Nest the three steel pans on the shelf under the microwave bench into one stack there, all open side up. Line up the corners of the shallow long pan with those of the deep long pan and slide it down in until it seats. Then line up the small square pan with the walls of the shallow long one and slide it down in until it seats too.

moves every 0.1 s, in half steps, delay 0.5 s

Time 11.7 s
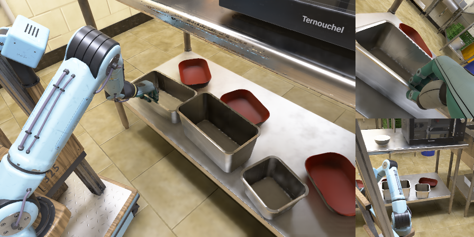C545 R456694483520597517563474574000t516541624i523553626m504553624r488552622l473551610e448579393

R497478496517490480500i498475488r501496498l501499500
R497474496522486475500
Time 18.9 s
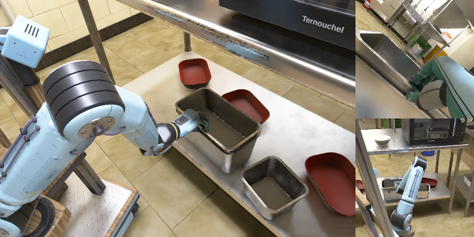C545 R508675417547583531558445560006t516537624i521558625m503558624r487557622l473555609e462565334

R497438492498498502500t500496500m500503500
R504420484496494503500
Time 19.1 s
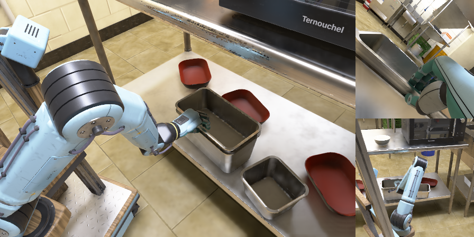C545 R508674417547583531558445560021t515529624i521565625m503565625r487563622l472563609e461565334

R522430471487488510500
R540452457480480517500
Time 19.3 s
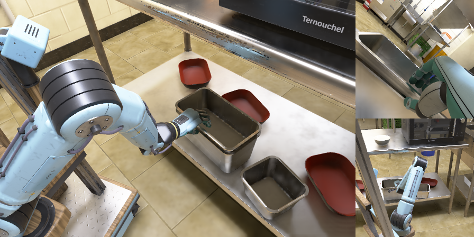C545 R508673416547583531558445560033t515523624i521570626m504571625r487569622l472571610e460564334

R553474447473476525500
R560484441470472526500
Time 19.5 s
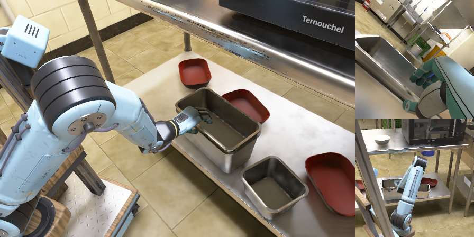C545 R507669416546583531558445560039t515520625i521573626m504575626r487574622l472576609e457561333

R567486434469470524500
R572488429469468522500
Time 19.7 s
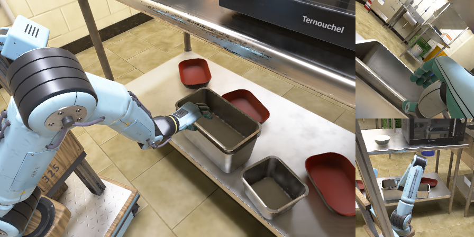C545 R508663414544585530557448563039t515520624i521574625m504574625r487574622l473576609e450555330

R577490423469466518500
R579490418472464514500
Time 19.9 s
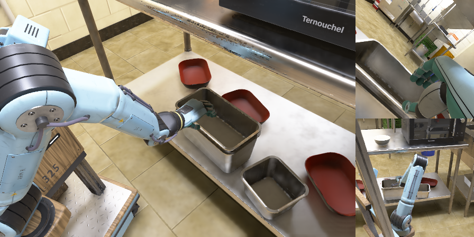C545 R512661410537589527556456570039t515520624i521574625m504574625r487574622l473576609e447553325

R582492414476460511500e569622378
R584494410479458509500e566626400
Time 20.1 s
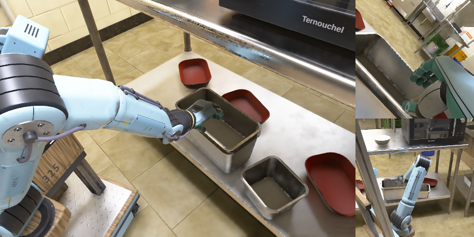C545 R517660406528594521552466578039t515520624i521574625m504574625r487574622l473576609e448555317

R584496410481456508500e562622427
R584498410481456508500e561616454
